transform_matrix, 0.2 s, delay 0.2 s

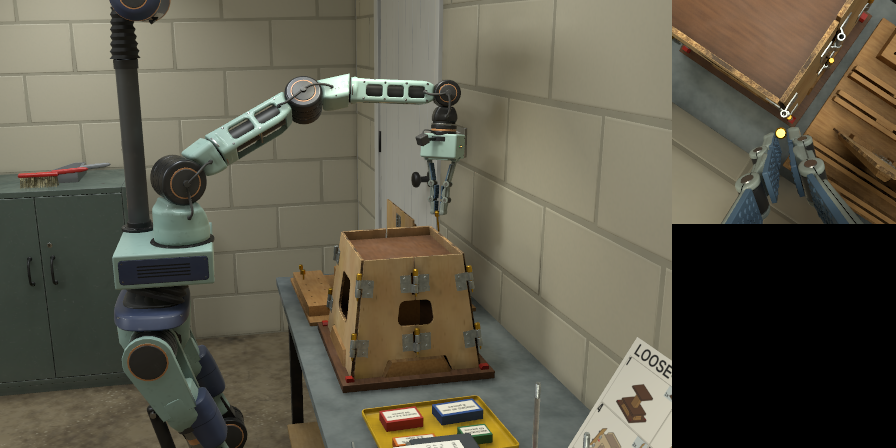R 666 19 317, -8 -12 -99, -76 65 -1, 11. Base. Camera 121 -1736 742, 15 96 -25, 99 -16 -2
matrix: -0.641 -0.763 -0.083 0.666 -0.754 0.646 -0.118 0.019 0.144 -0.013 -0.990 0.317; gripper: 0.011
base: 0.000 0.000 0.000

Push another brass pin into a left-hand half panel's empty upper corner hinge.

matrix: -0.693 -0.710 -0.124 0.666 -0.699 0.704 -0.124 -0.001 0.175 0.000 -0.984 0.313; gripper: 0.000
